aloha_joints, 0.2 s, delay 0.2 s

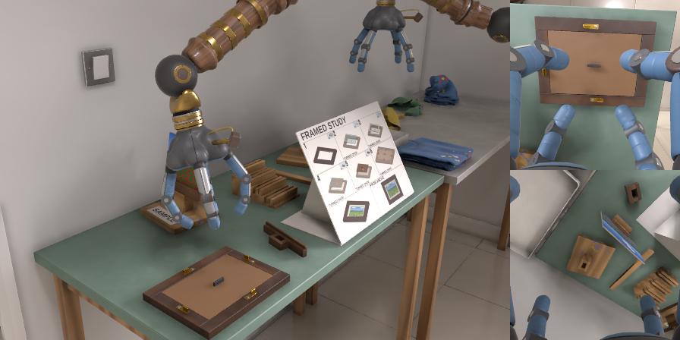R joints 37 64 -65 97 64 -115 -41, 717 -195 1131, 0 0 -100, 0 100 0, 195, tips 0 -110 179, 109 0 179, 0 109 179, -109 0 179. L joints 11 94 123 76 -122 -64 -111, 520 702 962, -30 -3 -95, -76 61 22, 84, tips 0 51 179, 52 0 179, 0 -52 179, -52 0 179. Torso joints 458. Base. Camera -210 1306 1433, 66 -65 -37, -70 -71 0
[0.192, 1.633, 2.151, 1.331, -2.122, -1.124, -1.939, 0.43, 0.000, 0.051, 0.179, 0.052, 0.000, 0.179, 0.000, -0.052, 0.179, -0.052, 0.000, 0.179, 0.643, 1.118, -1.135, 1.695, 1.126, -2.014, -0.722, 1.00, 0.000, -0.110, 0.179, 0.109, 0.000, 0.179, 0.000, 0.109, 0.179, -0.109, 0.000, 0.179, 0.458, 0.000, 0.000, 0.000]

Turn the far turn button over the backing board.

[0.238, 1.591, 2.146, 1.246, -2.021, -1.155, -1.547, 0.35, 0.000, 0.043, 0.179, 0.046, 0.000, 0.178, 0.000, -0.044, 0.179, -0.044, 0.000, 0.179, 0.642, 1.120, -1.133, 1.696, 1.128, -2.016, -0.721, 1.00, 0.000, -0.110, 0.179, 0.109, 0.000, 0.179, 0.000, 0.109, 0.179, -0.109, 0.000, 0.179, 0.456, 0.000, 0.000, 0.000]
